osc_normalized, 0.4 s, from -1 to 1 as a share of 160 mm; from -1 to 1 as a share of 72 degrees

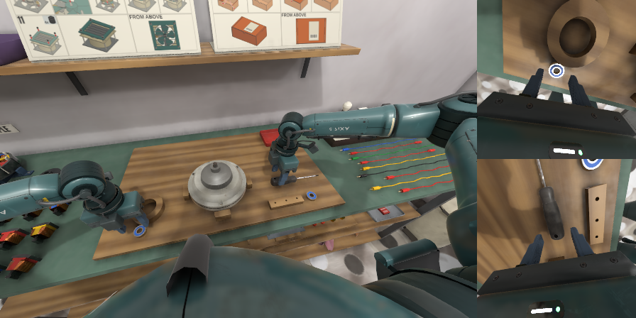R 441 -240 70, 0 0 -100, -100 2 0, 54. L 361 233 64, 0 0 -100, 9 -100 0, 50. Base. Camera 109 -18 518, 70 -16 -70, -22 -98 0

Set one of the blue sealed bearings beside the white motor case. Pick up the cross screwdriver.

[0.003, -0.006, -0.203, -0.001, 0.001, 0.014, 0.02, 0.002, -0.002, -0.172, 0.000, 0.000, 0.000, 0.09, 0.000, 0.000, 0.000]
